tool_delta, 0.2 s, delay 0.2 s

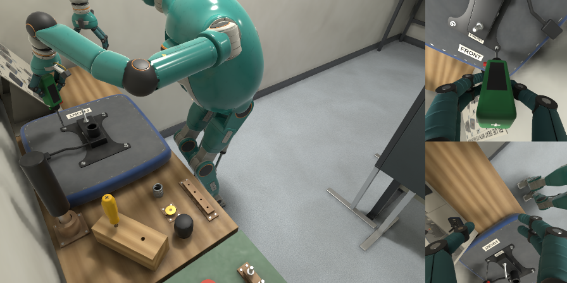R -459 533 1090, 0 100 1, 100 0 2, 75, tips 0 -47 145, 12 46 147, -12 46 146. L -508 531 795, -31 94 16, -45 0 -89, 35, tips 0 27 145, 12 -26 146, -12 -26 146. Base. Camera 1523, 3 68 73, 100 -4 0

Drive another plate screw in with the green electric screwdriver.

R500500500500500500501t500499500i500500500m500501500 L502500504501501500485t500468488i500526490m500526490
